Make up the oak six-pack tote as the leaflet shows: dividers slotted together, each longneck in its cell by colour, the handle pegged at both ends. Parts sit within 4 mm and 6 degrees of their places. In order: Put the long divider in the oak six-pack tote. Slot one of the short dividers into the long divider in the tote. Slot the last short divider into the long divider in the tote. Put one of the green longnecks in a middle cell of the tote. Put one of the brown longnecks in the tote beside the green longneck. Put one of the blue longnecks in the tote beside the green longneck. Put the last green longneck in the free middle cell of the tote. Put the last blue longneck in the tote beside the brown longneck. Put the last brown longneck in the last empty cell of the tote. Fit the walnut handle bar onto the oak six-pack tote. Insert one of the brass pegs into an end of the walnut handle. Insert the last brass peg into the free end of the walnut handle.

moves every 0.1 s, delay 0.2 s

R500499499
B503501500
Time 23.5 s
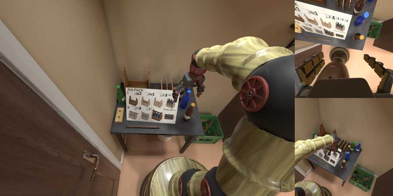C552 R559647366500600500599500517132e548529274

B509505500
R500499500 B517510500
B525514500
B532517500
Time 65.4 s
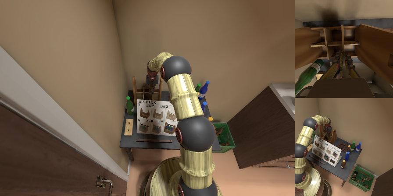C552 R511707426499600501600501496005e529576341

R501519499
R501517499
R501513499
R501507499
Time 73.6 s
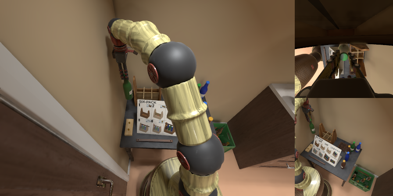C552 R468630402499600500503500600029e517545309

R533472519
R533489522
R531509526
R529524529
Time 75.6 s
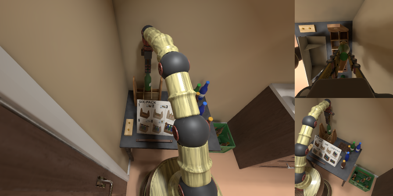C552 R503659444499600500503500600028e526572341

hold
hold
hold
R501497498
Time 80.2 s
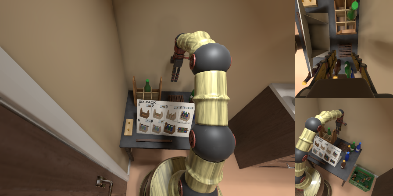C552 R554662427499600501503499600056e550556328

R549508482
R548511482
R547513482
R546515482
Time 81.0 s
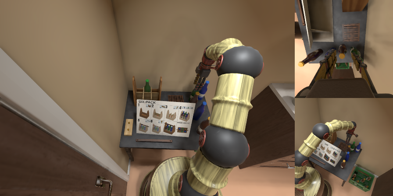C552 R596673413499600500503500600056e567556323

R502512498
R499506498
R499502498
hold
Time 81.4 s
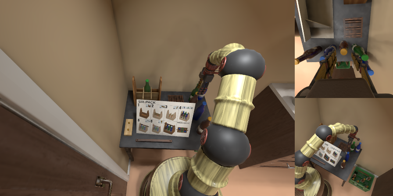C552 R602680411499600500503500600056e570559324

hold
hold
R498499499
R497499499
R497499499
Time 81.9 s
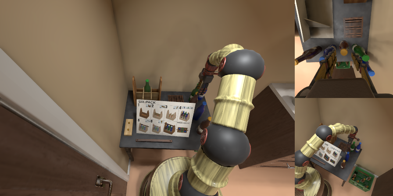C552 R602681411500600500503500600056e571560325

R498498499
hold
hold
R500504499
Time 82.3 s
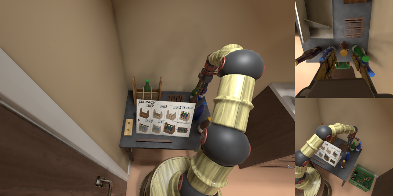C552 R601682411500600500503500600056e570560325

R500511499
R499515499
R499514500500500500479
R499512499
R499508498
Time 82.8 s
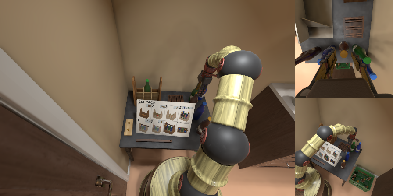C552 R601686411500600500503500600056e571562326

R499503498
hold
hold
R499499499500500500460
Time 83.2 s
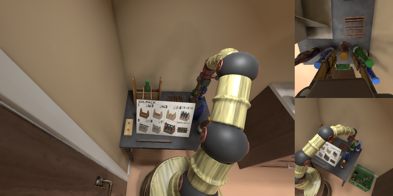C552 R601691411500600500503500600052e572564328

R499499499500500500464
hold
Re501499505
hold
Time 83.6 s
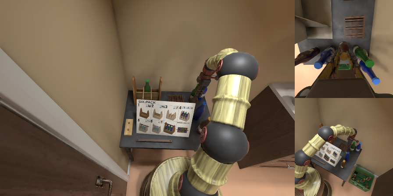C552 R601691411500600500503500600029e572564328

hold
hold
hold
R500487499
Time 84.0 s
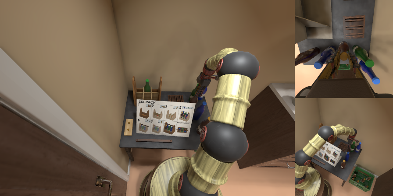C552 R601691411500600500503500600029e572563328

R499474499
R498457501
R494447501
R484447504
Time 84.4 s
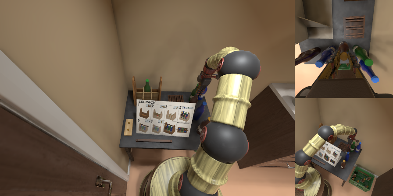C552 R601687410499600499503501600029e571562326

R475453510
R468457513
R466458514
R466458514
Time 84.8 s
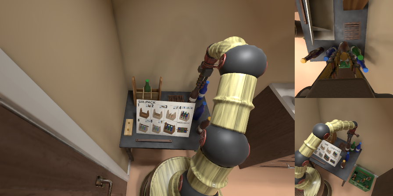C552 R595667413500600499503501600029e566554322

R466457513
R466457512
R466458513
R465458513
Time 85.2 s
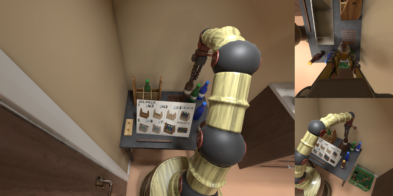C552 R581650419500600499503501600029e560551321

R465458514
R465459513
R465460513
R464460513
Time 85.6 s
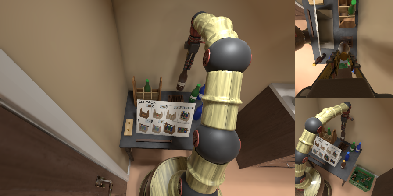C552 R567633426500600499503501600029e554550322

R462462514
R459468514
R456474515
R453482515
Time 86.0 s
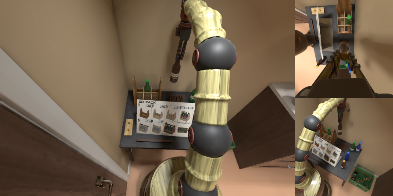C552 R551617432500600499503501600029e548552327

R452490515501500500500
R457502513
R466514510
R479528505
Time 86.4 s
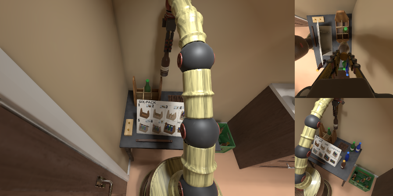C552 R531609439500600499503501600029e539561336

R490540500
R498547497
R502549497
R502550498
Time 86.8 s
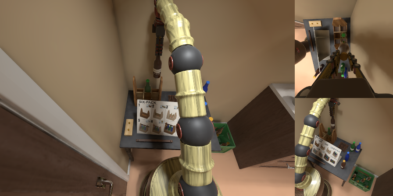C552 R521622443500600500503500600029e535564338

R502550499
R502543499
R502534498
R502522497
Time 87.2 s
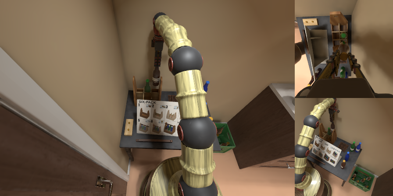C552 R520645443500600500503500600029e534566338

R501512497
R501504498
R501501498
hold
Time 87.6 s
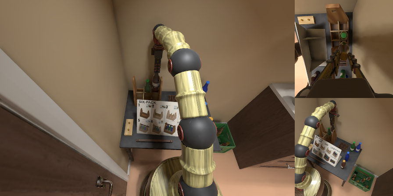C552 R521657443500600500503500600029e534568339

hold
R501496499
hold
hold
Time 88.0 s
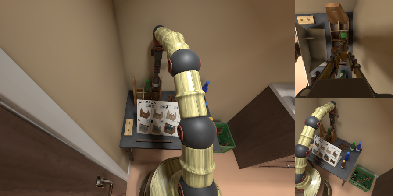C552 R520658443500600500503500600029e534568339

hold
R502496498
R503496498
hold
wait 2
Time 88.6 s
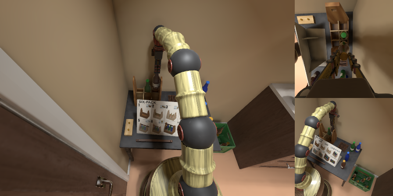C552 R521658443500600500503500600029e534568339

R501502499
R500507499
R500509499
R501509499
R501514498
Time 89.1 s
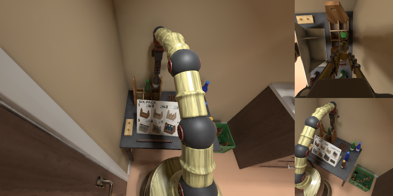C552 R521660443500600500503500600029e534569340

R501521498
R501528498
R501533498500500500500
R501534499
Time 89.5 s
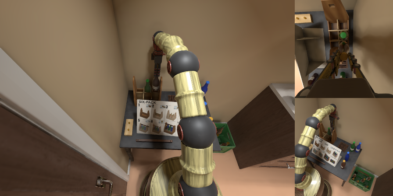C552 R521668443500600500503500600029e534571341

R501531499
R501522498
R501515498500500500517
R501506498
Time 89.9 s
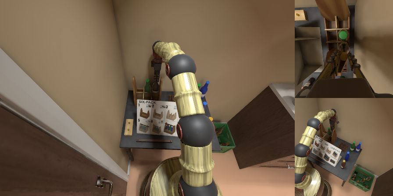C552 R521684443500600500503500600029e534577344

hold
hold
hold
hold
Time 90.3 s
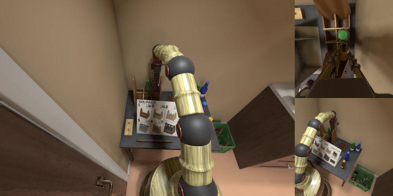C552 R521688443500600500503500600029e534579346

hold
hold
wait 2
R501487498
R501474499
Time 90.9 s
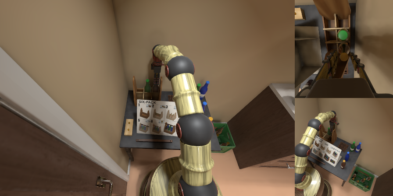C552 R521688443500600500503500600046e534579346

R501459499
R502452497
R506449495
R512453492500500500504
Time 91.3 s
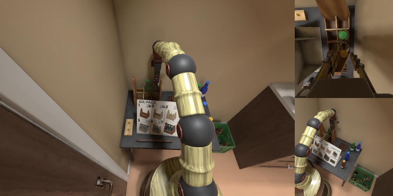C552 R521679443500600500503500600046e534575343

R522465485
R531477479499500500507
R539490473
R543498471500500500505
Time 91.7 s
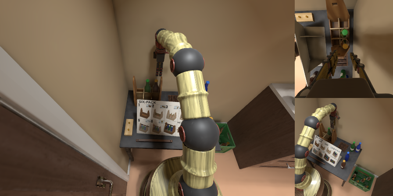C552 R526660440500600501503499600046e537565337

R545503470
R545504470
R544504470
R544504471
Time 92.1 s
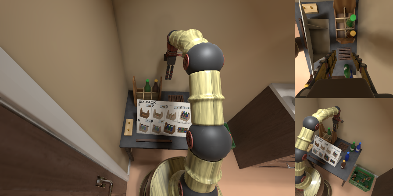C552 R543659428500600501503499600056e545556327

R545503472
R545504472
R545504472
R544506471
